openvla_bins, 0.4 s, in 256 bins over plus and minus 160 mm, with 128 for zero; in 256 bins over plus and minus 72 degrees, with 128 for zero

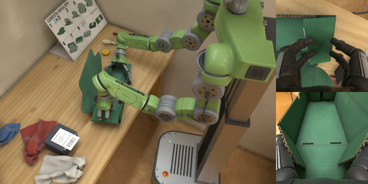R -127 -72 1657, -14 97 -19, -99 -13 7, 126, tips 18 -79 143, 18 87 138, -18 78 143, -18 -79 143. L -161 109 1427, -4 61 79, -15 78 -61, 36, tips 18 27 146, 18 -25 145, -18 -25 145, -18 27 146. Base. Camera 2113, 2 -61 -79

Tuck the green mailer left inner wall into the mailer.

128 128 128 128 128 128 255 128 125 127 128 132 126 128 133 126 128 123 126 128 129 130 128 128 128 75 128 128 128 128 127 129 128 128 129 128 128 128 128 128 128
